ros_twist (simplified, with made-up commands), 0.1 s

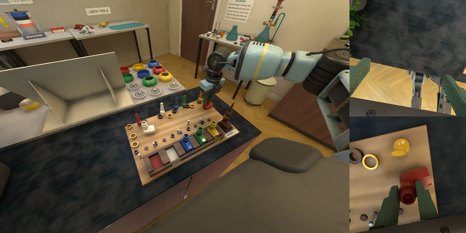R 547 -410 69, 0 0 -100, 0 -100 0, 25. L 438 272 261, 0 0 -100, 0 -100 0, 110. Base. Head -29 48. Camera 223 -38 463, 59 -32 -74, -48 -88 0

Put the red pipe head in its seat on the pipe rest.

right_twist: {linear: {x: -0.041, y: 0.106, z: 0.081}, angular: {x: 0.00, y: 0.00, z: -0.51}}
right_gripper: {position: 0.000}
left_twist: {linear: {x: 0.000, y: 0.000, z: 0.000}, angular: {x: 0.00, y: 0.00, z: 0.00}}
left_gripper: {position: 0.110}
cmd_vel: {linear: {x: 0.000, y: 0.000}, angular: {z: 0.00}}
head: {pan: 0.00, tilt: 0.00}
